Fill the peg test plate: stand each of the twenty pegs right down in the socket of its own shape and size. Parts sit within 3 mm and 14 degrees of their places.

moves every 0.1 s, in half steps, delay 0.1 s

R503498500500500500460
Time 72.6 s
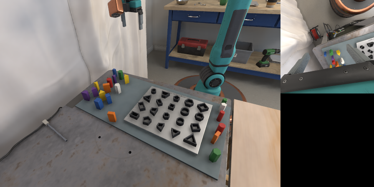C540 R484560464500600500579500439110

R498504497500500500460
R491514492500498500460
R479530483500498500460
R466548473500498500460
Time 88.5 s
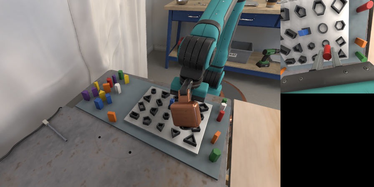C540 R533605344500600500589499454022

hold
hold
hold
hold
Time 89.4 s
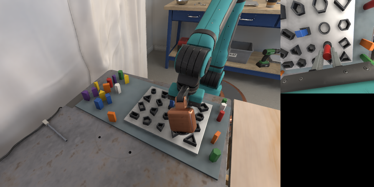C540 R532610345499600501589501454022

R501524502
R501526502
R501522502
R501514502
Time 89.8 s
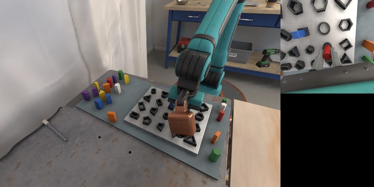C540 R532614345499600501589501454022

hold
R501502502
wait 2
R501502502500500500514
R501502502500500500510
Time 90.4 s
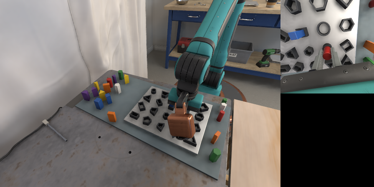C540 R532615345499600501589501454022

hold
hold
R501488502
R501472502
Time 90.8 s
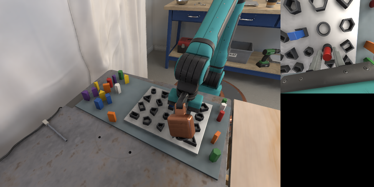C540 R533616345499600501589501454032

R505452502
R514430502
R540424504
R579432509
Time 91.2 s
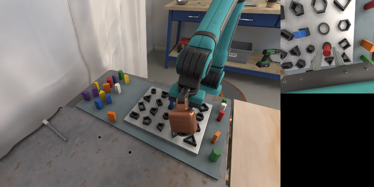C540 R534608345499600501589501454032

R612448512
R638468514
R647486514499500498503
R650500517
